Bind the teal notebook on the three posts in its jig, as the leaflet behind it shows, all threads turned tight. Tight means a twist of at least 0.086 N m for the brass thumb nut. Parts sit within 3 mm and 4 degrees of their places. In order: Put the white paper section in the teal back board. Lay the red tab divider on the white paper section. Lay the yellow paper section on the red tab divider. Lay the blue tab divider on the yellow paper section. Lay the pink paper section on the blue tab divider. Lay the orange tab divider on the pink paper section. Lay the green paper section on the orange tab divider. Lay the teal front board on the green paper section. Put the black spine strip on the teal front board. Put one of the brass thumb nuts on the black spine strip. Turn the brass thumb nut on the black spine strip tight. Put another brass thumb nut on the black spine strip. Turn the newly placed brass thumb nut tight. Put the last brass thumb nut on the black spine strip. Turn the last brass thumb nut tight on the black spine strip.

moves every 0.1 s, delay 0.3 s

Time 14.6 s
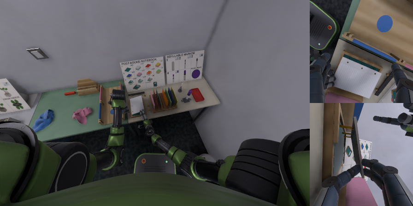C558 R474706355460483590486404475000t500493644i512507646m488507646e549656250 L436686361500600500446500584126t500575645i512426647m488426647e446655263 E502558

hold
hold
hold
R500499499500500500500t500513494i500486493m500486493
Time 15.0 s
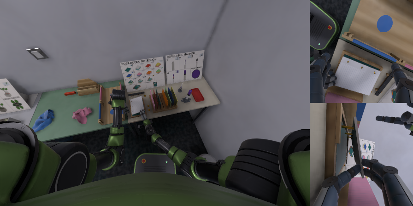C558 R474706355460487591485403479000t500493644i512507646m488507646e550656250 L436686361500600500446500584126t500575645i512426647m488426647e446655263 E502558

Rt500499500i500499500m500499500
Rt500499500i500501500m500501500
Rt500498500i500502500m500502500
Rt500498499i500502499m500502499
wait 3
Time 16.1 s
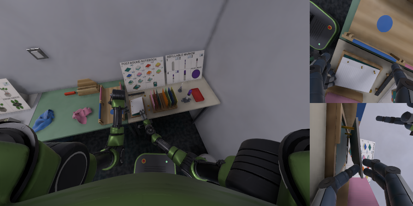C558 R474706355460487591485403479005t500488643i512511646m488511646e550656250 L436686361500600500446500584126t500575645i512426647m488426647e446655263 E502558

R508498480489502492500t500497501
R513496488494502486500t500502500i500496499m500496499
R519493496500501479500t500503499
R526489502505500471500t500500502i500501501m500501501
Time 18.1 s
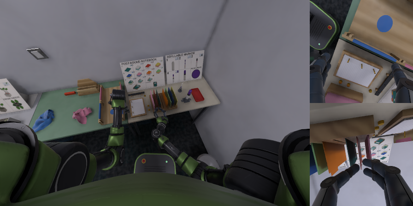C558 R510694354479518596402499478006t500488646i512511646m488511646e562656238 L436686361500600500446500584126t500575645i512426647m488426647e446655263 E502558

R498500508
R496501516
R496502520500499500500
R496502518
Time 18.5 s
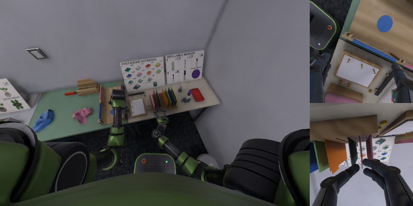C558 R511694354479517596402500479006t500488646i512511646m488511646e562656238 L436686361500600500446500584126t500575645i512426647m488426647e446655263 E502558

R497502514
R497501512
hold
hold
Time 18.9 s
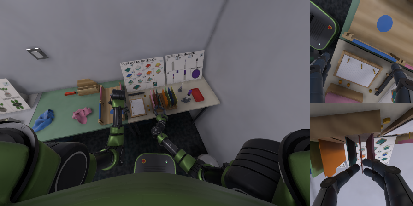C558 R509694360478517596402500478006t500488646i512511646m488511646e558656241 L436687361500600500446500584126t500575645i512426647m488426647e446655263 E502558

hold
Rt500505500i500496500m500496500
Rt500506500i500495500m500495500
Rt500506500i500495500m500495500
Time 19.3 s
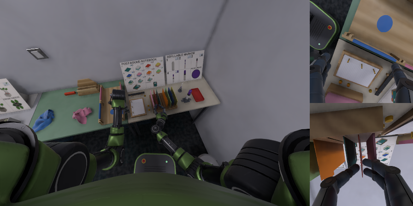C558 R509695362478518596402500478006t500488646i512511646m488511646e557656243 L436686361500600500446500584126t500575645i512426647m488426647e446655263 E502558

Rt500502499i500499500m500499500
Rt500513493i500491495m500491495
Rt500524485i500482490m500482490
Rt500530479i500476486m500476486
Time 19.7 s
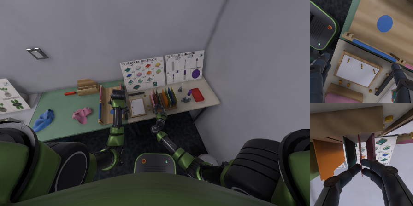C558 R509695362478518596402500478000t500492646i512508647m488508647e557656243 L436686361500600500446500584126t500575645i512426647m488426647e446655263 E502558

hold
Rt500528481
hold
hold
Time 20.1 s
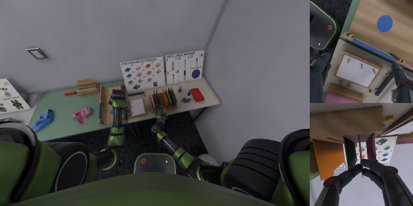C558 R509695362478518596403500478000t500495644i512507646m488507646e557656243 L436686361500600500446500584126t500575645i512426647m488426647e446655263 E502558

R500493499
R500485499
R500474499
R500463499
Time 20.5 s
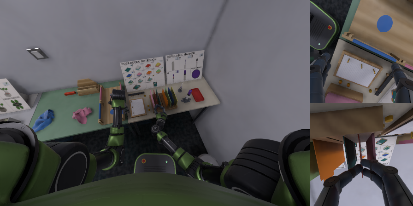C558 R509694362478518596403500478000t500495644i512507646m488507646e557656243 L436686361500600500446500584126t500575645i512426647m488426647e446655263 E502558

R501450499
R501440499
R501433499
R500431499501500501500
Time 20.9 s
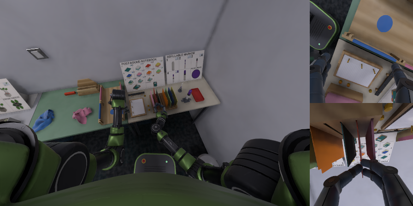C558 R509685362478518596403500478000t500495644i512507646m488507646e559656241 L436686361500600500446500584126t500575645i512426647m488426647e446655263 E502558

R497438498500499506500
R493450497499499513500
R489470496497498522500
R485488496496496528500
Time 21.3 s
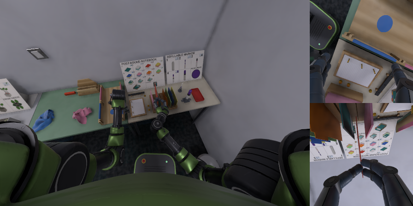C558 R509664363478518596403499478000t500495644i512507646m488507646e560656239 L436686361500600500446500584126t500575645i512426647m488426647e446655263 E502558

R483503496495495532500
R482511496495495534500
R482515495495495535500t500527482m500476486
R481517495495495535500
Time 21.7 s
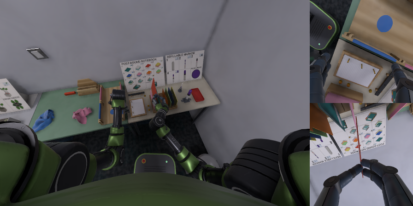C558 R504657362470514594407472475000t500495644i512507646m488507646e560656239 L436686361500600500446500584126t500575645i512426647m488426647e446655263 E502558

R480520494494496535500
R477524494494496535500
R473532493494496534500
R470541493494497533500
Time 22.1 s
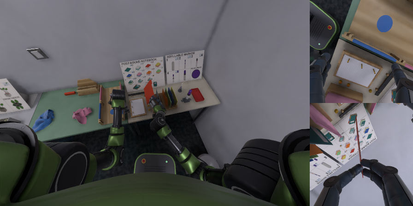C558 R498662361462506592426439473000t500495644i512507646m488507646e561656238 L436686361500600500446500584126t500575645i512426647m488426647e446655263 E502558

R467549492494498530500
R465555491494498526500
R466557491494499523500
R468555491495499520500
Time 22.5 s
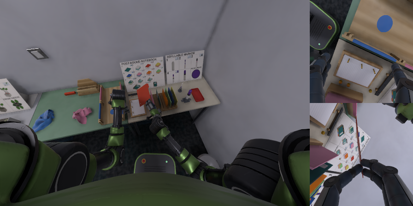C558 R489674359459496591454415476000t500495644i512507646m488507646e560656239 L436686361500600500446500584126t500575645i512426647m488426647e446655263 E502558

R474548493496499516500
R481540494497499512500
R488531495497499508500
R492522496498499505500
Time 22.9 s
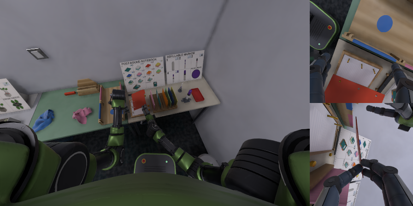C558 R478691357459491591475405480000t500495644i512507646m488507646e556656244 L436686361500600500446500584126t500575645i512426647m488426647e446655263 E502558

R495514497
hold
hold
hold
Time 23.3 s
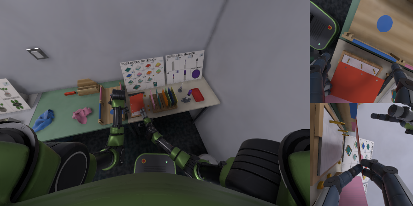C558 R475700355459490591483403482000t500495644i512507646m488507646e553656247 L436686361500600500446500584126t500575645i512426647m488426647e446655263 E502558

Rt500526483i500476486m500475486
hold
R501501499499500500500
R501504499499501500500
R501508499498501500500
R500510499498501500500
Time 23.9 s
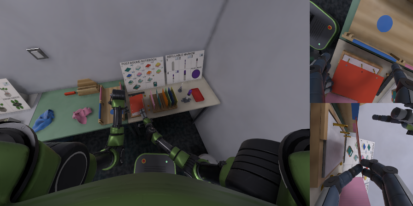C558 R474700355459490591483403482000t500495644i512506646m488507646e553656247 L436686361500600500446500584126t500575645i512426647m488426647e446655263 E502558

R500509499
hold
R500502499499500500500
hold
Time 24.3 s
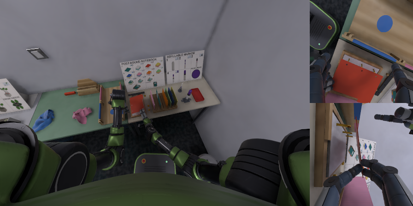C558 R474703355460492591483403484000t500495644i512506646m488506646e552656248 L436686361500600500446500584126t500575645i512426647m488426647e446655263 E502558

hold
hold
R501501498500500499500
R501503498
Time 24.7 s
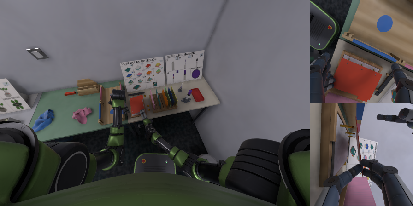C558 R474704355460493591483403485000t500495644i512506646m488506646e552656248 L436686361500600500446500584126t500575645i512426647m488426647e446655263 E502558

R501505498499500498500
R500505499498500499500
R500503500496500499500
R500502500495500499500
R500501500495500499500
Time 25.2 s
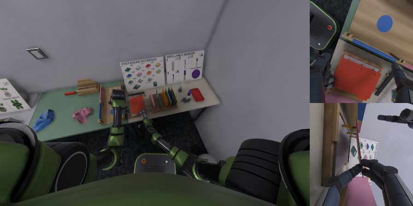C558 R474705355460494591481403486000t500495644i512507646m488506646e551656248 L436686361500600500446500584126t500575645i512426647m488426647e446655263 E502558

hold
hold
hold
hold
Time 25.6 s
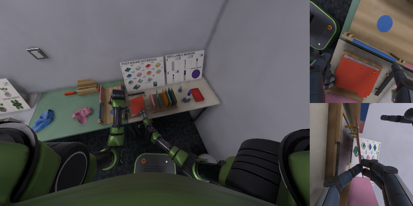C558 R474706355460499592480402490000t500495644i512506646m488506646e551656248 L436686361500600500446500584126t500575645i512426647m488426647e446655263 E502558

Rt500520489i500481490m500481490
Rt500507497i500493497m500493497
Rt500499500i500501500m500501500
Rt500498500i500502500m500502500
Rt500497500i500503500m500503500
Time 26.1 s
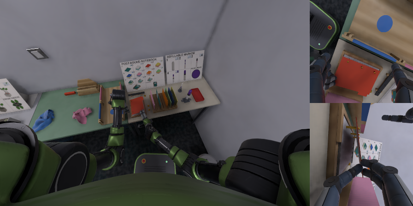C558 R474706355460500592480402491000t500494644i512507646m488507646e551656248 L436686361500600500446500584126t500575645i512426647m488426647e446655263 E502558

Ri500503500
Rm500502500
Ri500501500
R501499498
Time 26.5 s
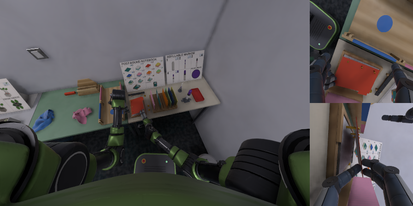C558 R474706355460500592480402491002t500491645i512510646m488509646e551656248 L436686361500600500446500584126t500575645i512426647m488426647e446655263 E502558

R502499493496502498500
R504499486492503496500
R505499480488503495500
R507499478488503493500
R515497485492502490500
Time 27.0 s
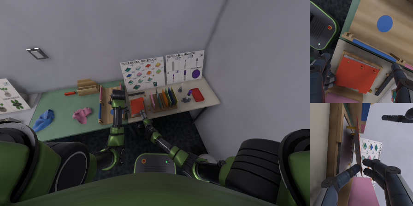C558 R475706355461502592479402493004t500490645i512511646m488511646e552656247 L436687361500600500446500584126t500575645i512426647m488426647e446655263 E502558

R528495495498501485500t500498500
R544492504504499479500t500497500i500501500m500501500
R556489510508498474500
R564488512509498470500
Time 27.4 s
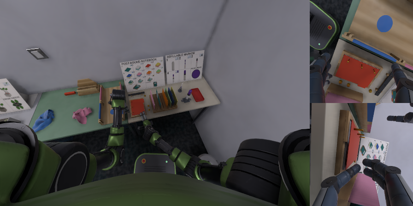C558 R478706349464516592471404505004t500490645i512511646m488511646e556656244 L436686361500600500446500584126t500575645i512426647m488426647e446655263 E502558

R568487513510498469500m500501500
R569487513510498468500
R569488513511498468500
R569488513511498468500
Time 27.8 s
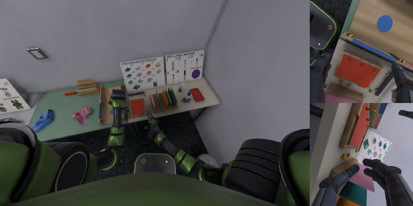C558 R494703352467519592446416498008t500487645i512512646m488512646e561656238 L436686361500600500446500584126t500575645i512426647m488426647e446655263 E502558

R568488514511498468500
R568488513511498467500
R568488513511499467500
R569487513511499467500
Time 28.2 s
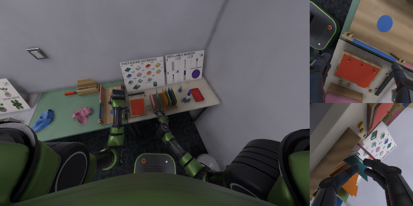C558 R516700356471520594421440488008t500487645i512512646m488512646e564655231 L436686361500600500446500584126t500575645i512426647m488426647e446655263 E502558

R567488513511498468500
R560489511509498472500
R549492509508498477500
R532495506505499485500
